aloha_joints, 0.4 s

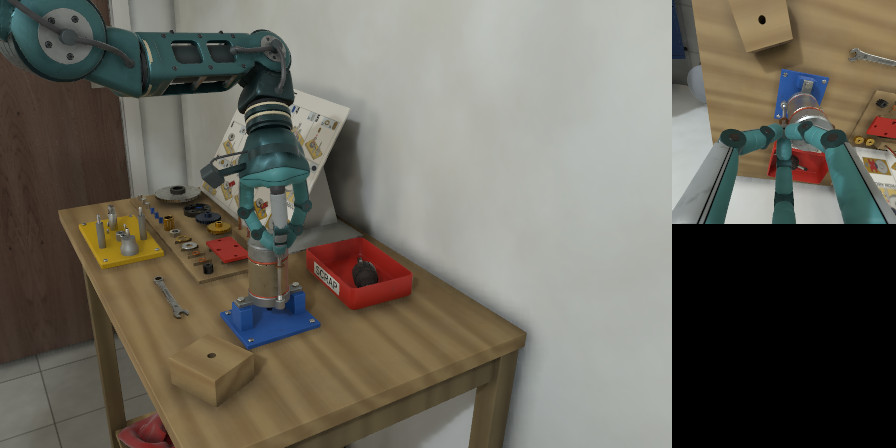R joints -7 39 48 -35 -104 -62, 564 -6 150, 6 0 -100, 40 92 3, 5, tips 0 -10 151, 9 5 151, -10 6 151. Torso joints 839. Base. Camera 187 -659 494, 54 75 -39, 81 -58 2
[-0.117, 0.681, 0.839, -0.614, -1.810, -1.084, 0.03, 0.000, -0.010, 0.151, 0.009, 0.005, 0.151, -0.010, 0.006, 0.151, 0.839, 0.000, 0.000, 0.000]

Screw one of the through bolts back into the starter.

[-0.095, 0.730, 0.785, -0.504, -1.940, -0.817, 0.04, 0.000, -0.012, 0.152, 0.010, 0.005, 0.151, -0.010, 0.006, 0.150, 0.839, 0.000, 0.000, 0.000]
